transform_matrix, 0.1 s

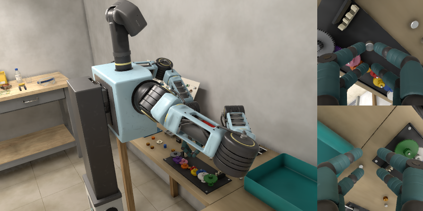R 356 -258 112, 0 0 -100, -71 70 0, 20, tips 19 -19 131, 19 18 131, -19 18 131, -19 -18 131. L 331 -10 57, 1 0 -100, 71 -70 0, 10, tips 18 12 131, 19 -14 131, -19 -9 129, -19 9 130. Base. Camera -250 -930 727, 39 85 -36, 89 -45 -8
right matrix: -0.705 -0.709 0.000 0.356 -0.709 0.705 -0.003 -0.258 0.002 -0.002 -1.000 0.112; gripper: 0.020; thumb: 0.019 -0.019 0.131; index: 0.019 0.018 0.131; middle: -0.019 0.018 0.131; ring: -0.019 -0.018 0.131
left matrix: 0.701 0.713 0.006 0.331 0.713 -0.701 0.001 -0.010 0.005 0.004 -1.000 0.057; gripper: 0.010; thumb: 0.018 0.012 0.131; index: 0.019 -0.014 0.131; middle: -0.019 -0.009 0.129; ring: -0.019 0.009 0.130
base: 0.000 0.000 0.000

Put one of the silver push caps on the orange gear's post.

right matrix: -0.705 -0.709 0.001 0.356 -0.709 0.705 -0.004 -0.258 0.002 -0.003 -1.000 0.112; thumb: 0.019 -0.018 0.131; middle: -0.019 0.018 0.130
left matrix: 0.606 0.796 0.005 0.280 0.796 -0.606 0.002 -0.038 0.005 0.002 -1.000 0.062; gripper: 0.000; thumb: 0.019 0.010 0.130; index: 0.019 -0.009 0.129; middle: -0.019 -0.009 0.130
